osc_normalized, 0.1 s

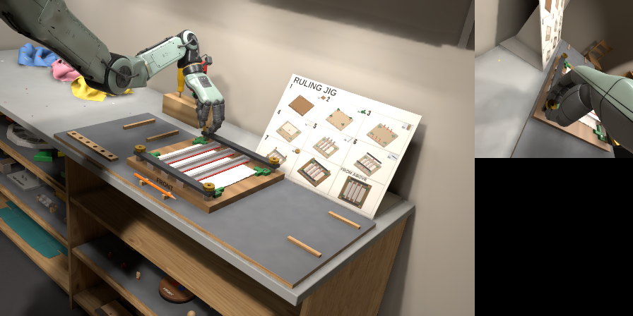R 726 18 840, 0 1 -100, -11 -99 -1, 22, tips 19 35 148, 31 76 150, 8 77 150, -13 52 67. Base. Camera -349 -937 1406, 72 55 -42, 65 -75 12

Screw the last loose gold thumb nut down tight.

[-0.003, -0.001, 0.003, 0.000, 0.001, 0.097, 0.62, -0.003, -0.019, 0.003, 0.003, 0.013, 0.003, 0.000, 0.012, 0.003, 0.000, 0.000, 0.000, 0.000, 0.000, 0.000]
